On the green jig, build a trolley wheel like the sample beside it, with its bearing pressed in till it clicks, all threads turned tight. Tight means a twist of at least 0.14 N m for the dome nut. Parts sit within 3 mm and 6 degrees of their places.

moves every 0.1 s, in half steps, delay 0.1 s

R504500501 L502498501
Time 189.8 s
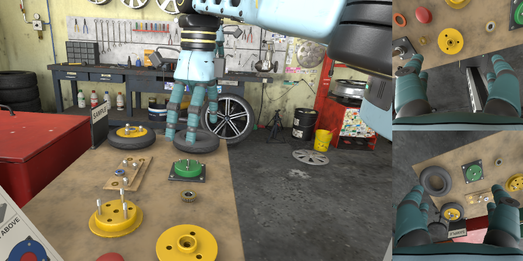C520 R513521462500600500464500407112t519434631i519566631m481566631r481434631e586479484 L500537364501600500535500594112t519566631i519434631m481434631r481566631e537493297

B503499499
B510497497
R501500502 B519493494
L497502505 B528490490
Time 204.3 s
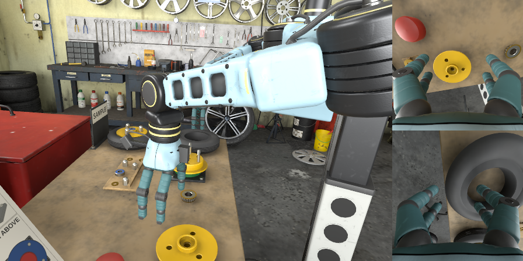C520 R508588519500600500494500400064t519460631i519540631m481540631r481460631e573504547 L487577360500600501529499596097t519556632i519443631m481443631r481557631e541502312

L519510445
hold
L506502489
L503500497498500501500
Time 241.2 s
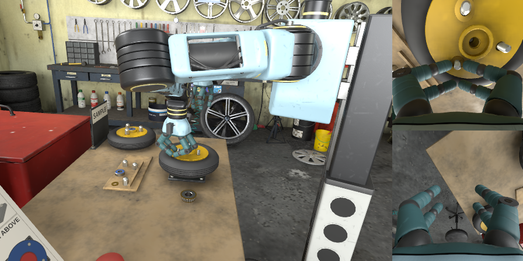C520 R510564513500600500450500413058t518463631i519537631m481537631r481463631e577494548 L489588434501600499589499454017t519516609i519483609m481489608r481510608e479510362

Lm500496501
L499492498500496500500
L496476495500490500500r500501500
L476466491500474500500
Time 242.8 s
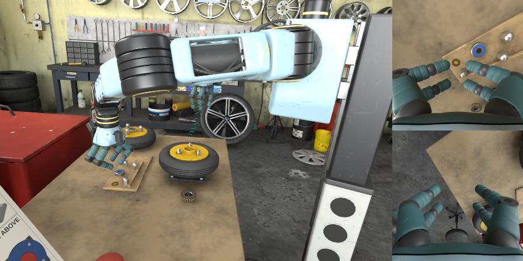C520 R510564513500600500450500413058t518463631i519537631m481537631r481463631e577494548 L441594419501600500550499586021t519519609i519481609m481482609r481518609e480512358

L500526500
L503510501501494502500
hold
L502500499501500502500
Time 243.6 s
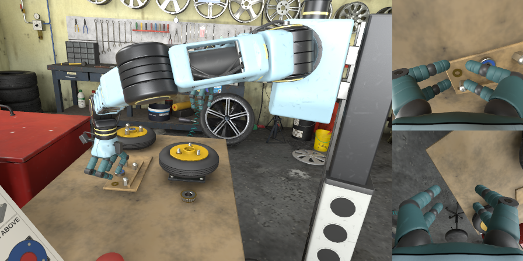C520 R510564513500600500450500413058t518463631i519537631m481537631r481463631e577494548 L440601418500600500535500594021t519519609i519481609m481482609r481518609e480515360

L502526499
L502526499
L502522499
L503518501
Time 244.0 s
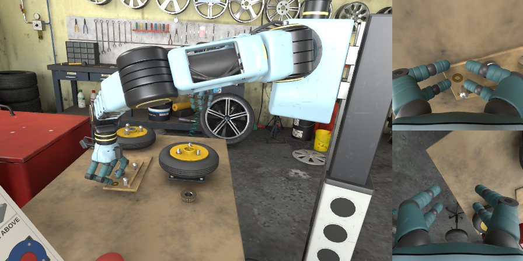C520 R510564513500600500450500413058t518463631i519537631m481537631r481463631e577494548 L440605418500600500535500594021t519519609i519481609m481482609r481518609e480517361

L503510501
hold
hold
Lt500495500i500505499m500505500r500495500
hold
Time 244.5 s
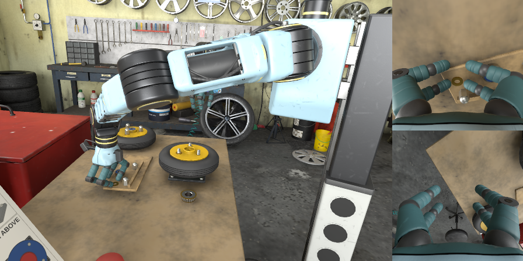C520 R510564513500600500450500413058t518463631i519537631m481537631r481463631e577494548 L440607418500600500535500594021t519519609i519482609m481482609r481518609e480518362

Lt500495500i500505500
Lt500495500i500505500m500505500r500495500
Lt500495500i500505500m500505500r500495500
Lt500495500i500505500r500500501
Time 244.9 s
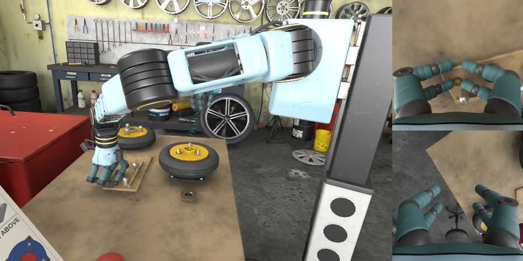C520 R510564513500600500450500413058t518463631i519537631m481537631r481463631e577494548 L440607419500600500535500594008t519512609i519488609m481487609r481513609e480518362

Lt500495500i500505500m500499500
Lt500495500i500505500m500499499r500500499
Lt500496500i500505500
Lt500500499i500501498m500504498r500497498
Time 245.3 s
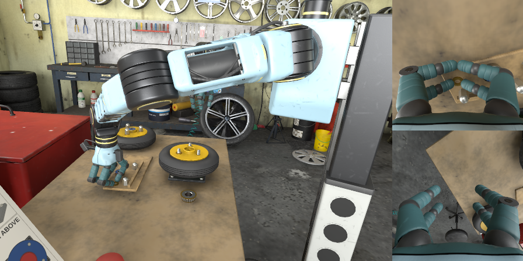C520 R510564513500600500450500413058t518463631i519537631m481537631r481463631e577494548 L440607419500600500535500594000t519506610i519493610m481487609r481513609e480518362

Lt500500498i500502497m500506498r500495498
L502492499i500501498m500504499r500497499
L502484499500498500500
L504470498500486500500
L507456501500472500500
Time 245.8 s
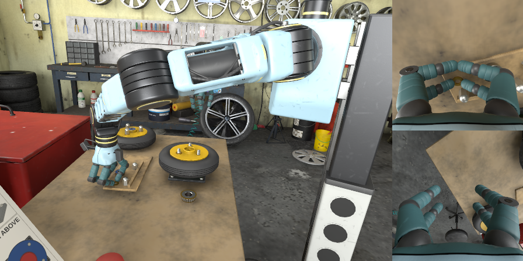C520 R510564513500600500450500413058t518463631i519537631m481537631r481463631e577494548 L440606418500600500535500594000t519507608i519493608m481487609r481514610e480517362

L520436504500448500500
L539420509500428500500
L571414516500404500500e506462469
L605420523500388500500
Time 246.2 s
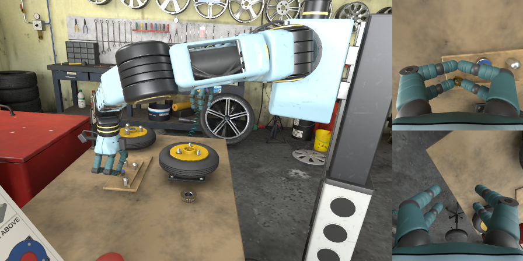C520 R510564513500600500450500413058t518463631i519537631m481537631r481463631e577494548 L444595419500600500503500600000t519507608i519493608m481487609r481514610e481512356

L631440528501376497500
L646458532501372497500
L654474535501370497500
L657482536501370497500
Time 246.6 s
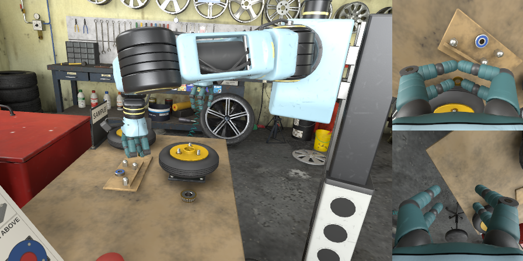C520 R510564513500600500450500413058t518463631i519537631m481537631r481463631e577494548 L462585424499600501445499583000t519507608i519493608m481487609r481514610e483509352

L657486536501370497500e489508529
L653486536501374497500e484510542
L639488531500384496500e483512549
L624490527500398496500
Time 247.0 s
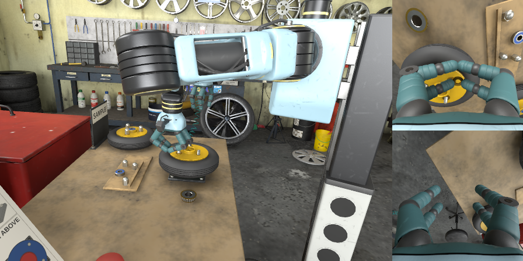C520 R510564513500600500450500413058t518463631i519537631m481537631r481463631e577494548 L490582431498600500401498513000t519507608i519493608m481487609r481514610e481511358

L597492520501420497500
L572494513501442497500
L543496507501466497500
L521498503
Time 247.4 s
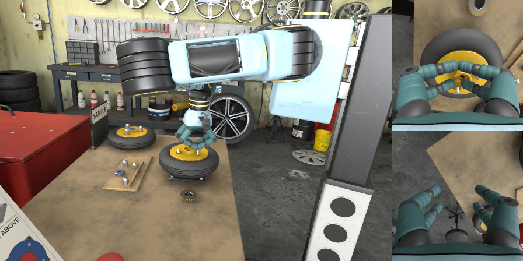C520 R510564513500600500450500413058t518463631i519537631m481537631r481463631e577494548 L505581434499600500404499471000t519507608i519493608m481487609r481514610e479513363

hold
hold
hold
L505504491
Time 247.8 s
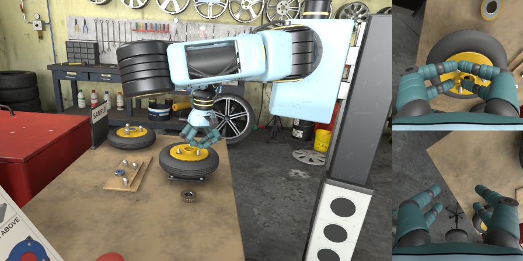C520 R510564513500600500450500413058t518463631i519537631m481537631r481463631e577494548 L508581434500600500407500464000t519507608i519493608m481487609r481514610e479514365

L508510483
L508520483
L504524489
L502526495
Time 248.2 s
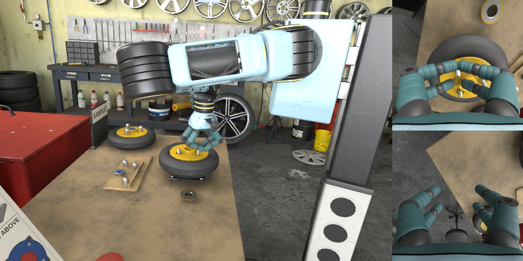C520 R510564513500600500450500413058t518463631i519537631m481537631r481463631e577494548 L508583432500600500406500465000t519507608i519493608m481487609r481514610e479514363

L502524499
L502522499
L502520499
hold
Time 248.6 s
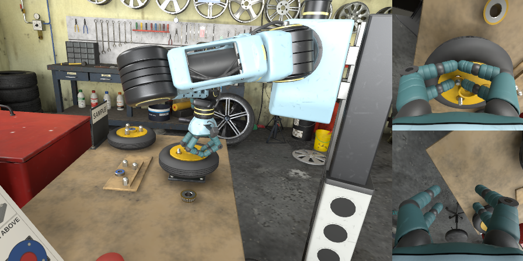C520 R510564513500600500450500413058t518463631i519537631m481537631r481463631e577494548 L508587432500600500406500465000t519507608i519493608m481487609r481514610e480517363

L502506499
hold
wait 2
Lt500501500i500499499m500502498r500497498
Lt500505501i500495500m500499499r500500499
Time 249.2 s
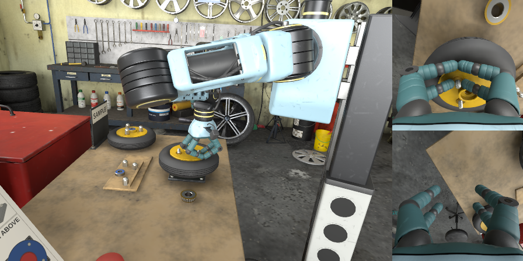C520 R510564513500600500450500413058t518463631i519537631m481537631r481463631e577494548 L508588432500600500406500465000t519507608i519493608m481487609r481514610e480517363

Lt500510501i500490501m500495500r500504499
Lt500510501i500490501m500494500r500505500
Lt500507500
Li500496500
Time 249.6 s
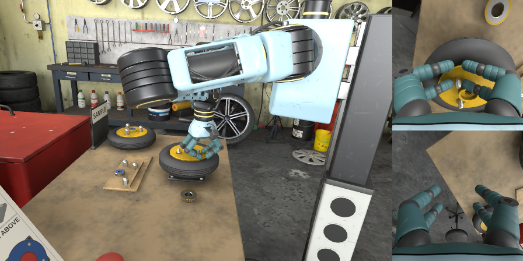C520 R510564513500600500450500413058t518463631i519537631m481537631r481463631e577494548 L508588432500600500406500465014t519515609i519485609m481484609r481516609e480517363

hold
hold
L502492499
L502480499
L502466499
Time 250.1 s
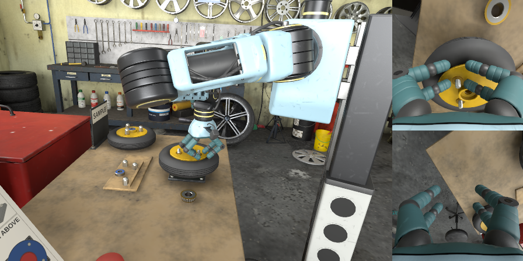C520 R510564513500600500450500413058t518463631i519537631m481537631r481463631e577494548 L508588432500600500406500465021t519518609i519482609m481481609r481518609e480517363

L501456497
L501454497
L500456500
L502466499e497478503
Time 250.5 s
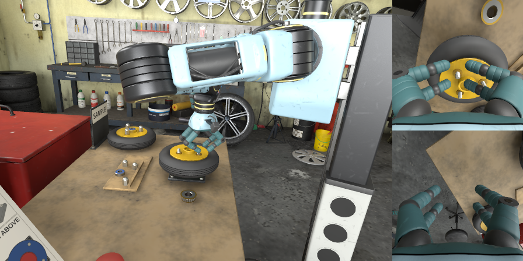C520 R510564513500600500450500413058t518463631i519537631m481537631r481463631e577494548 L508582432500600500407500464021t519518609i519482609m481481609r481518609e480514362

Le497482503
hold
hold
hold
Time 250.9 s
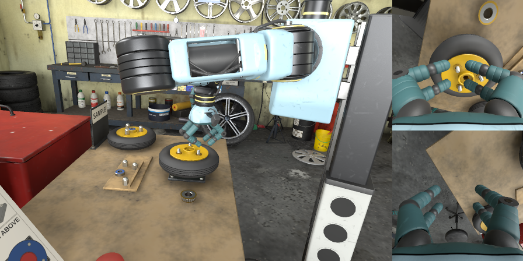C520 R510564513500600500450500413058t518463631i519537631m481537631r481463631e577494548 L508577432500600500406500465021t519518609i519482609m481481609r481518609e479511362

hold
Lt500506507i500495507m500495507r500506507
Lt500519518i500480518m500480518r500520518
Lt500535522i500463522m500463522r500537522
Lt500539515i500462516m500462516r500538516
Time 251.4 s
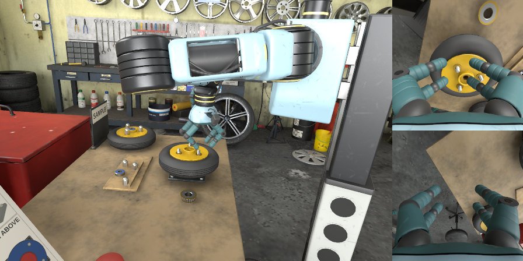C520 R510564513500600500450500413058t518463631i519537631m481537631r481463631e577494548 L508577432500600500406500465056t519537627i519465625m481465625r481535625e479511362

Lt500526505i500469506m500469506r500531506
Lt500514499r500517500
hold
hold
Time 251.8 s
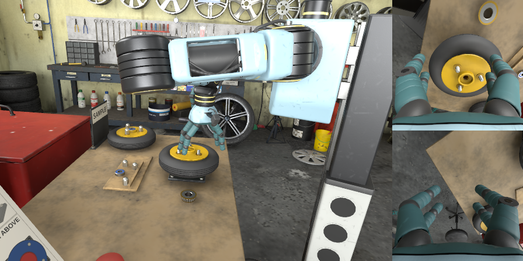C520 R510564513500600500450500413058t518463631i519537631m481537631r481463631e577494548 L508577432500600500406500465112t519565631i519435631m481434631r481565631e479511362

L492496501500502500500t500495500i500506500m500506500r500495500
L480494505500504500500t500488500i500512500m500512500r500488500
L471494509t500488500
L463496510500506500500t500489499i500510499m500510499r500490499
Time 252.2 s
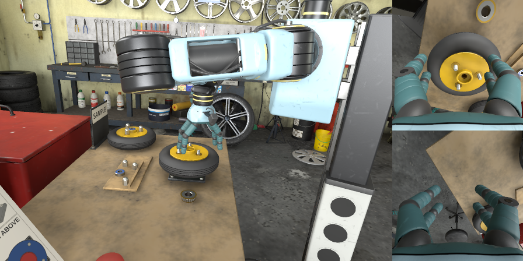C520 R510564513500600500450500413058t518463631i519537631m481537631r481463631e577494548 L506577433500600500406500466095t519555631i519444632m481443632r481556632e479511362

L453496513501508502500t500489500i500511500m500510500r500490500
L445496514501510502500t500488500i500511500m500511500r500489500
L436496518501510502500t500487500i500512500m500512500r500489500
L428496520500510500500t500488500i500511500m500511500r500489500
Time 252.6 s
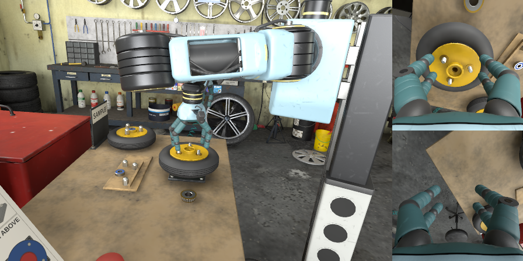C520 R510564513500600500450500413058t518463631i519537631m481537631r481463631e577494548 L498576435500600500405500470073t519543631i519454631m481453631r481547632e479510362

L420498523500512500500t500488500i500511500m500511500r500489500
L419498524500514500500t500488500i500512500m500512500r500489500
L415498526501514502500t500488500i500512500m500512500r500488500
L414498524501514502500t500495500i500512500m500512500r500488500
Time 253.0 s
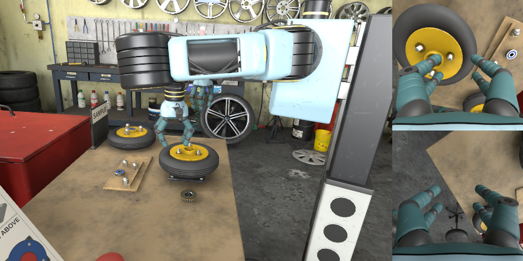C520 R510564513500600500450500413058t518463631i519537631m481537631r481463631e577494548 L484576439501600500403501477045t519528631i519467631m481466631r481534632e479510363

L414500524500514504500t500496500i500506500m500507500r500489500
L414502524499514503500t500498500i500506500m500506500r500494500
L414504524501512502500t500497500i500504499m500504499r500497499
L414506524501512502500t500494498i500510497m500509497r500493497
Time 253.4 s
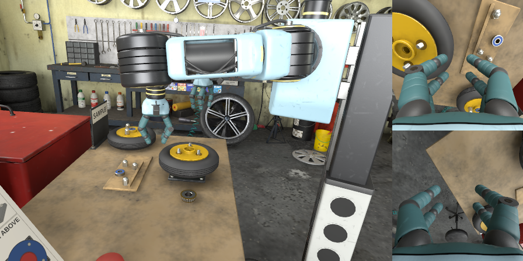C520 R510564513500600500450500413058t518463631i519537631m481537631r481463631e577494548 L469576444501600499401500486030t519522631i519476631m481476631r481523632e478510368

L419514524501514502500t500499500i500502500m500502500r500498500
L422524522501514502500t500501500
L430534521501514502500r500502501
L436542518502512504500
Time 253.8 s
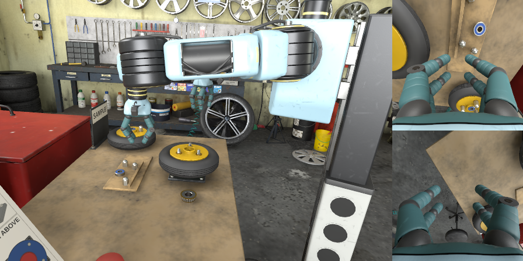C520 R510564513500600500450500413058t518463631i519537631m481537631r481463631e577494548 L455579448501600499400501493025t519520631i519480631m481479631r481521631e477511374

L451548513502512504500
L465550509502510504500
L478550505501508502500
L486544504501506502500
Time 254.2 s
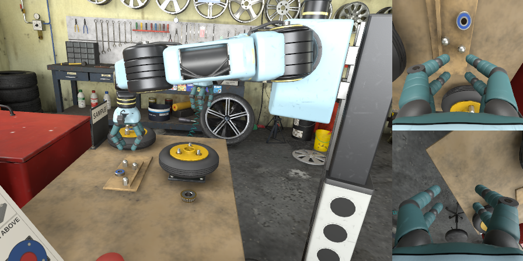C520 R510564513500600500450500413058t518463631i519537631m481537631r481463631e577494548 L446587450500600500400500500026t519521631i519479631m481478631r481522631e477515381

L495538502501506502500
L498530501
hold
L501508497
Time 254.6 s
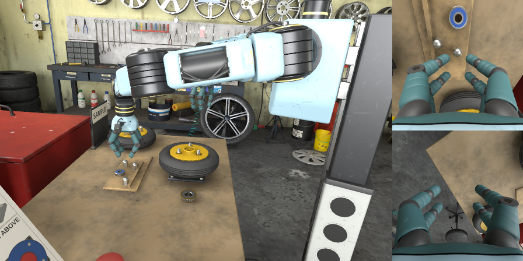C520 R510564513500600500450500413058t518463631i519537631m481537631r481463631e577494548 L445594451500600500400500503026t519521631i519479631m481478631r481522631e478518384

hold
L502500499
hold
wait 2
L503506497500502500500e500496504
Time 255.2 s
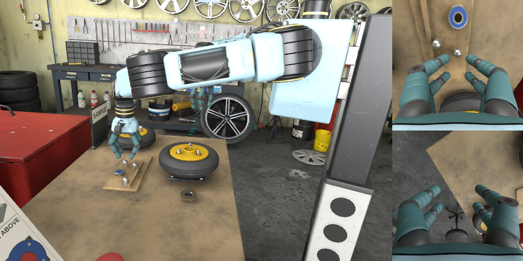C520 R510564513500600500450500413058t518463631i519537631m481537631r481463631e577494548 L445595451500600500400500503026t519521631i519479631m481478631r481522631e478518384

L504514494500504500500
L502520495
L503522497
L501520497
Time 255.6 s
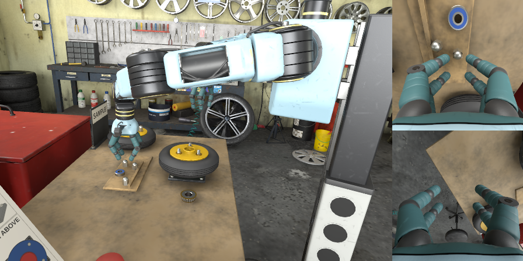C520 R510564513500600500450500413058t518463631i519537631m481537631r481463631e577494548 L445597450500600500400500505026t519521631i519479631m481478631r481522631e478518384

L502518499
hold
hold
hold
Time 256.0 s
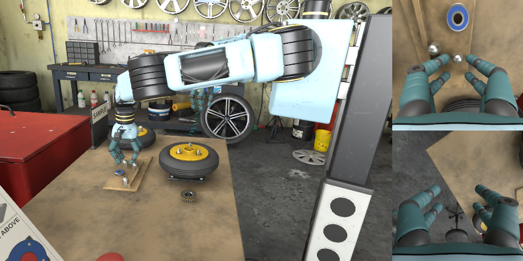C520 R510564513500600500450500413058t518463631i519537631m481537631r481463631e577494548 L445600450500600500400500505026t519521631i519479631m481478631r481522631e478520385

hold
Lt500496500i500506500m500506500r500495500
hold
Lt500496500m500506500r500495500
Lt500496500i500504500m500505500r500495500
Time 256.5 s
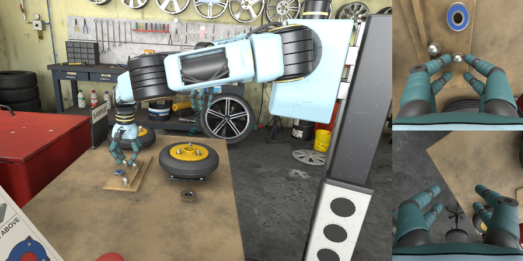C520 R510564513500600500450500413058t518463631i519537631m481537631r481463631e577494548 L445600450500600500400500505019t519518631i519483631m481483631r481518631e478520385

Lt500497499i500506498m500506498r500495498
Lt500488495i500520491m500519491r500481492
Lt500480490i500532482m500530482r500470483
Lt500479489i500533480m500528482r500472483
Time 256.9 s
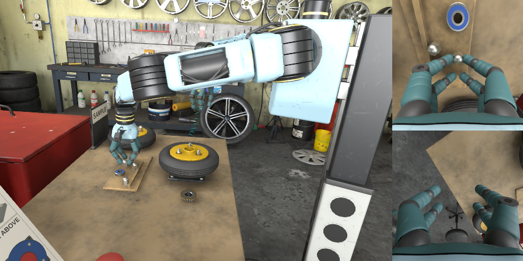C520 R510564513500600500450500413058t518463631i519537631m481537631r481463631e577494548 L445600450500600500400500505012t519515630i519487631m481494628r481507628e478520385

L503490497t500480491i500531482m500521487r500478487
L504476498500496500500t500481492i500530483m500520488r500480488
L517458494500484500500t500482492i500529483m500519488
L540448491500468500500i500529484m500519489r500481489
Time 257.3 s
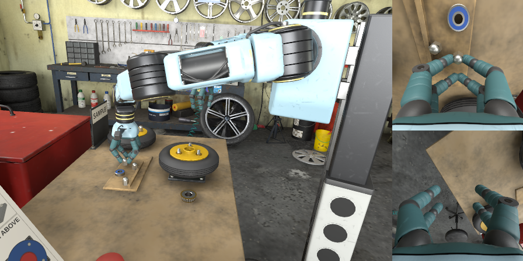C520 R510564513500600500450500413058t518463631i519537631m481537631r481463631e577494548 L446597450500600500400500502011t519514630i519487630m481495627r481506627e478518384

L570440484500448500500t500483493i500527485m500518490r500482490
L597436478499430498500t500484493m500517491r500483491
L617432473499416498500i500526486m500516491r500484491
L629434470499410498500t500485493i500525487m500515491r500485491
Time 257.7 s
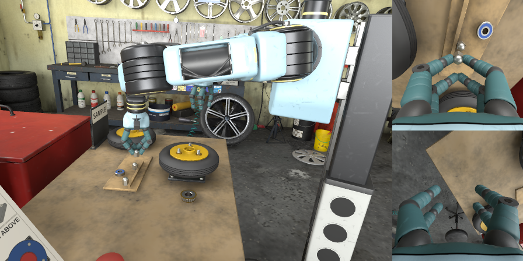C520 R510564513500600500450500413058t518463631i519537631m481537631r481463631e577494548 L459586447499600500406499466011t519514630i519487630m481495627r481506628e477514374

L627438471499412498500t500486494i500524488m500514492r500486492
L617446473501420497500i500523488
L597454478501434497500m500513493r500486493
L575466481498448496500t500487495i500523489r500487493
